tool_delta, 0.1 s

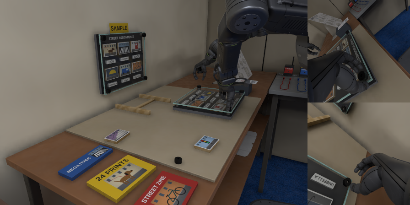R 261 292 1278, 0 100 0, -78 0 63, 26, tips 12 20 104, 20 58 105, 5 59 105, -8 34 55, -18 33 50. L 311 332 894, -1 100 0, -43 -1 -90, 32, tips 13 -17 104, 20 -61 105, 5 -61 105, -8 -34 53, -18 -33 48. Base. Camera 394, -1 32 95, 100 2 0

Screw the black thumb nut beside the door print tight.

R500500500t500500500i500500500m500500500r500500500l500500500 L501499499501501483500t500500500i501500500m500500500r500499502l500500501 B500500500
